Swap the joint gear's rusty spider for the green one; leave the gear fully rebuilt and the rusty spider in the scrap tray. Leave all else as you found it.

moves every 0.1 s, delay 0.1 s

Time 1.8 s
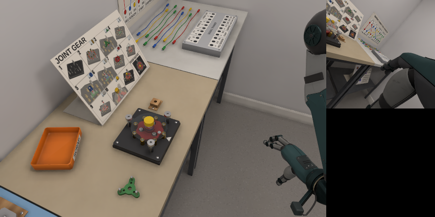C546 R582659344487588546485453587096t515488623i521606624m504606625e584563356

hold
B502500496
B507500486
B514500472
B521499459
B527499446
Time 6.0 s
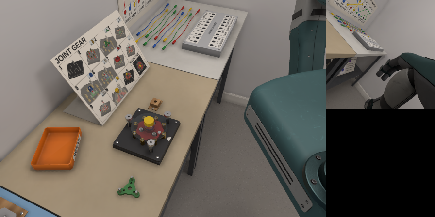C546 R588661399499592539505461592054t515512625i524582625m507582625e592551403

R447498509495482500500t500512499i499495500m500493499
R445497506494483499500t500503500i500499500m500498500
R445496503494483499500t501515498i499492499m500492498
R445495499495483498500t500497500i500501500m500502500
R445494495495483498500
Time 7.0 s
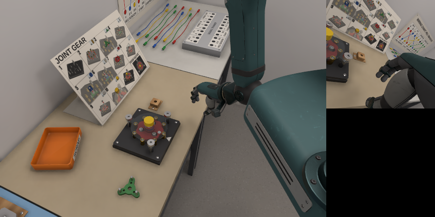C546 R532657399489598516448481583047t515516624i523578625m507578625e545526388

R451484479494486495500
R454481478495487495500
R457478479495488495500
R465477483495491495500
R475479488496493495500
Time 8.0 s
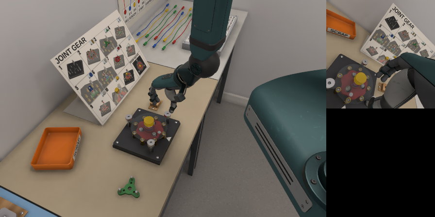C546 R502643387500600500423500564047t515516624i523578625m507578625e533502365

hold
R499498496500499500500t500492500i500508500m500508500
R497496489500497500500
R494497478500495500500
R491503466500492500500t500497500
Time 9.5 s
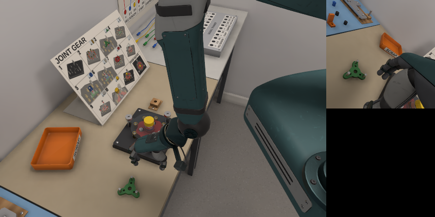C546 R490664344500600500404500528063t515507624i523586625m507586625e510524342

R498518493500498500500
R499508497
hold
hold
hold
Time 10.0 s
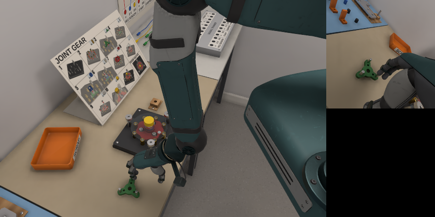C546 R489673340500600500403500525063t515507624i523586625m507586625e508533339

R500506500
R501512501500501500500
R501514501
R500512500
R496507500
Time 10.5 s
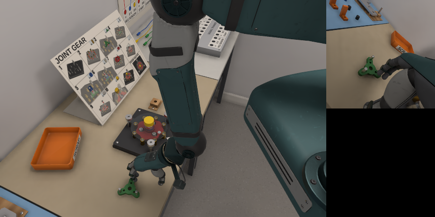C546 R489677340500600500403500525063t515507624i523586625m507586625e507537339

R493502501
R491500502500500500500
R492500502
R498500501
R504497499
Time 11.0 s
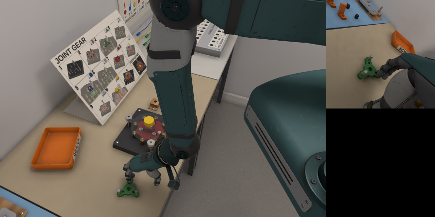C546 R486679341500600500403500525063t515507624i523586625m507586625e507538339

R505487499
R502478500
R500482500
hold
hold
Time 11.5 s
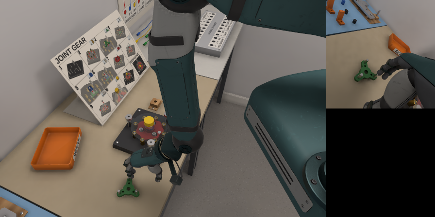C546 R487672340500600500403500525063t515507624i523586625m507586625e508532339

hold
R501493504500501500500t500506500i500496500m500495500
R501484509500502500500
R501477519500505500500i500495500m500495500
R501475529500507500500t500504500i500495500m500496500
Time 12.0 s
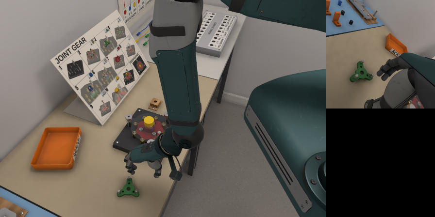C546 R487668343500600500404500527055t515512624i523582626m507582625e509528340

R501476538500510500500t501512499i500494499m500494499
R502478545500511500500t500502500i500498500m500498500
R503482549500512500500t501514498i500492499m500492499
R503486550500512500500t499496500i500501500m500501500
R502490552500511500500
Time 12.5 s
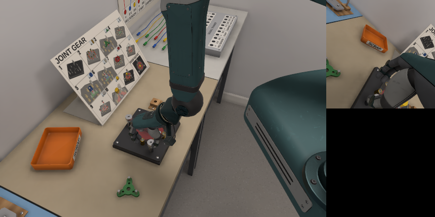C546 R488657364500600500411500545036t516523624i523574625m507574625e516517352

R502493552501511500500t499492501m500504501
R503500547501509500500
R503506540500508500500
R503514525
R502519510
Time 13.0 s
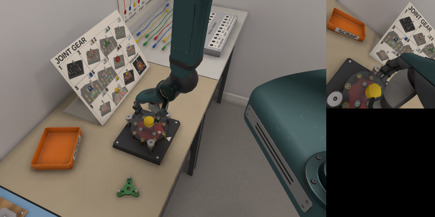C546 R489656387500600500420500560047t515515624i523578625m507578625e524516365

R501518502501500500500
R501513501
R501507501
R501502500
hold
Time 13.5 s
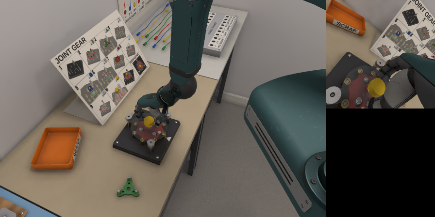C546 R489663388500600500420500560048t515515624i523578625m507578625e523523367

hold
Rt500508500i500495500m500494500
R500500500t500513500i500489500m500488500
Rt500512500i500489500m500488500
Rt501503499i501500500m500499499
Rt502513496i499497499m499494497
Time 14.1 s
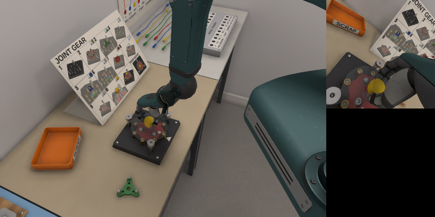C546 R489663388500600500420500560030t515524625i524569625m507570626e523523367

Rt503527490i498490497m499488494
R500499500t503533486i498484495m499482493
R500493500t503531487
R501486501t503532487i498481495m500480493
R505480505500502500500
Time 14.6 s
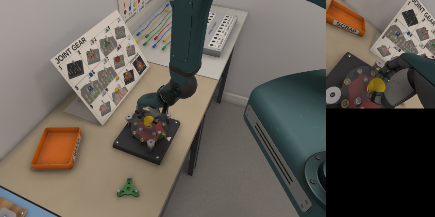C546 R489662388500600500420500560027t516529623i524570625m505571625e524522367

R511479511500504500500
R522486522500507500500
R531494531500510500500
R536502535500512500500
R537509536500512500500
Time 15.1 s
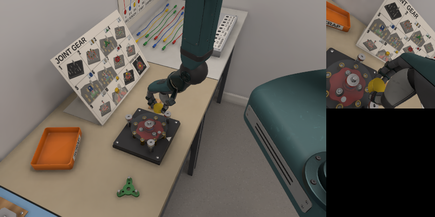C546 R500655398500600500428500569027t516528624i524569625m506570625e530515372

R536518535500511500500
R533526532500510500500
R528533527500509500500
R523538522500507500500
R516536515501504500500t502533486
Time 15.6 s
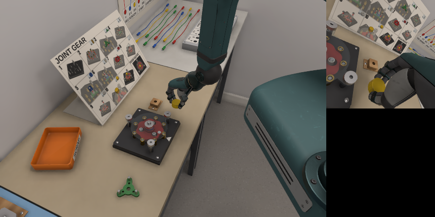C546 R516668413500600500442500581027t516528624i524569625m506570625e540525384

R510530509501502500500
R505522504
R502517502
R501511501500500500500
R501508500
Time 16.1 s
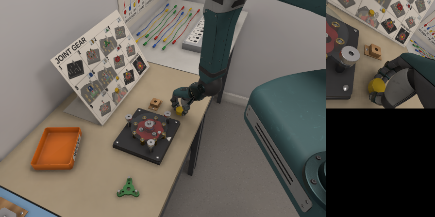C546 R519681416500600500444500583027t515528623i524569625m506570625e542540389

hold
hold
hold
Rt501517495i499491498m500490497
R500499500t501500500i500499500m500499500
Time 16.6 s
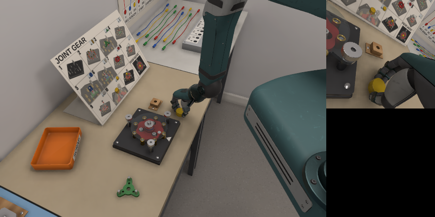C546 R519682417500600500445500583027t515528624i524569625m506570625e542542389

Rt500498500i500502500m500502500
R500497500t500497500i500504500m500504500
R500492500t500493500i500507500m500507500
R500485500t500492500i500507500
R500474499501500501500t500495500i500502500m500501499
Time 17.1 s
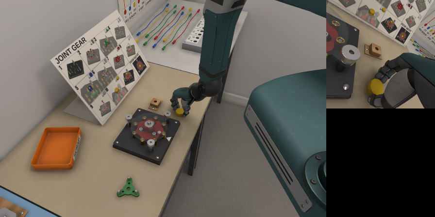C546 R519680417500600500445500583039t515521624i524575625m506576626e542540389

R499465496502499502500
R495460490505498504500
R492460484509496506500m501499500
R490467480511495508500
R490476478512495509500
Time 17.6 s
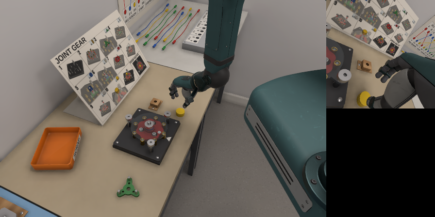C546 R517661412493599510442488580043t515518624i524576625m506576625e542525386

R490485478511495509500
R490492480510495509500
R493497488506497506500
hold
hold
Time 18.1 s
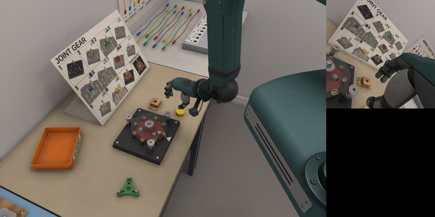C546 R512655404480595525439468573043t515518624i524576625m507576625e536526382

hold
Rt501501501
Rt515508501i501511500m500505502
Rt541528493i502533496m500523503
Rt551548477i502555482m499545498
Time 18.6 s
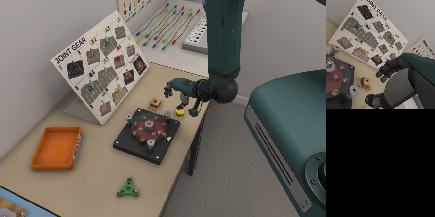C546 R512655404479595525439468573044t524522625i525583626m507579626e536527382

Rt535562461i501548477m498559484
Rt504560456m498547480
Rt487540470i500511490
Rt491515489i500506494m499510491
Rt500498502i497494506m499499501
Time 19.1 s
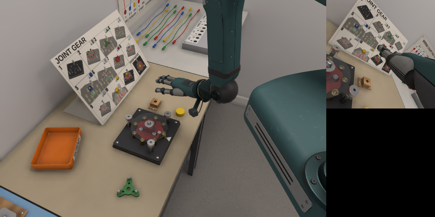C546 R512655404479595525439468573027t562600575i526639602m505647609e536527382

Rt497485510i491463524m499457518
Rt486473513i491430527m500411503
Rt473462507i495422513m502408464
Rt468460495i499449501m502445453
Rt476471493i500480497m502484470
